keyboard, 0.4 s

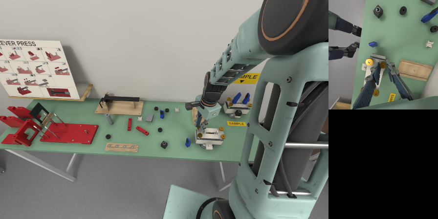R 178 591 382, 0 100 0, -43 0 90, 21. Base. Camera 711, 0 77 64, 100 0 0

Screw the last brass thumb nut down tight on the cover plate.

> e51 x12
